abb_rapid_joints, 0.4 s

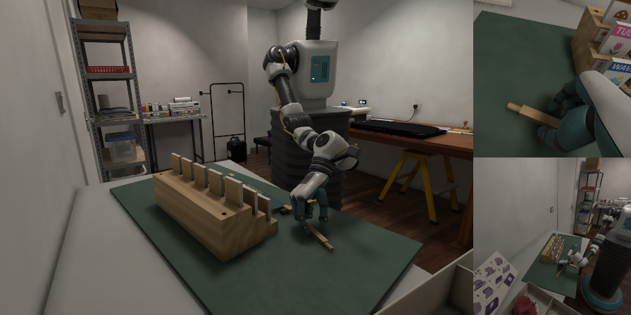R joints 32 -3 56 -40 -67 100, 618 -298 37, 37 5 -93, 14 -99 0, 15, tips 15 26 125, 15 68 125, 6 44 74, -10 40 66, -22 39 60. Torso joints 438. Base. Camera 1112 -579 387, -94 18 -29, 19 98 -4
MoveAbsJ [32.3,-2.8,55.7,-40.3,-66.9,99.5], vmax, fine, tool0;
g_MoveTo 15.0;
Set_thumb [15.1,25.6,124.5];
Set_index [14.9,67.8,125.3];
Set_middle [6.5,43.6,74.4];
Set_ring [-9.9,40.3,65.6];
Set_little [-21.6,39.0,59.6];
Set_torso [437.6];
Set_base [0.0,0.0,0.0];

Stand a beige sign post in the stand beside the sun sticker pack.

MoveAbsJ [32.4,-2.7,53.5,-40.9,-65.2,101.0], vmax, fine, tool0;
g_MoveTo 14.8;
Set_thumb [15.2,25.7,124.5];
Set_index [14.7,68.1,125.3];
Set_middle [6.5,43.1,74.6];
Set_ring [-10.0,40.3,65.0];
Set_little [-21.3,38.4,59.4];
